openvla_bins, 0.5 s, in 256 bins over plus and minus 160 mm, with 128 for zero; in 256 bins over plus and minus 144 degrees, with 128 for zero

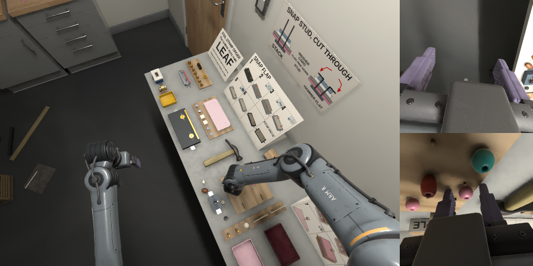R 195 213 1008, 27 -4 96, -81 -54 21, 40. L -300 136 783, 0 36 93, 99 -16 6, 94. Base. Camera 1043, 0 -36 -93

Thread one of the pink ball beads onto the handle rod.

128 128 128 128 128 128 0 128 128 128 128 128 128 255 128 128 128
